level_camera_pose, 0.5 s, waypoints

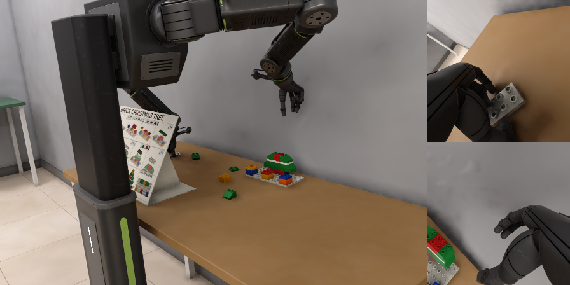R 231 260 1336, 0 100 0, 66 0 75, 57, tips 13 4 104, 20 73 105, 6 74 106, -8 34 55, -18 33 50. L -225 508 1757, 0 100 0, 31 0 -95, 28, tips 13 -12 90, 13 -67 91, 5 -37 62, -8 -34 56, -18 -33 51. Base. Camera 506, -2 25 97, 100 8 0
R558565584500600500566500575057t500500500i500500500m500500500r500500500l500500500 L444627689500600500531500405028t500500500i500500500m500500500r500500500l500500500 B500500500

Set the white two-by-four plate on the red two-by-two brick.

Rl501500501 L444628689500600500531500405020t501495500i501506500
